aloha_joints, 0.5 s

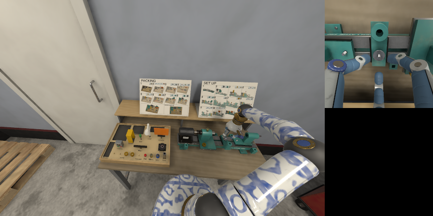R joints 68 60 60 85 -55 67 -58, 510 -290 133, 0 0 -100, 50 86 0, 38, tips 0 -27 147, 23 14 147, -23 13 146. Torso joints 581. Base. Head 4 42. Camera 23 157 812, 74 5 -67, 7 -100 0
[1.186, 1.052, 1.045, 1.487, -0.961, 1.163, -1.013, 0.27, 0.000, -0.027, 0.147, 0.023, 0.014, 0.147, -0.023, 0.013, 0.146, 0.581, 0.000, 0.000, 0.000, 0.068, 0.733]

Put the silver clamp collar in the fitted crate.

[1.190, 1.111, 1.025, 1.505, -1.013, 1.108, -0.991, 0.27, 0.000, -0.027, 0.147, 0.024, 0.014, 0.147, -0.023, 0.014, 0.146, 0.581, 0.000, 0.000, 0.000, 0.068, 0.733]
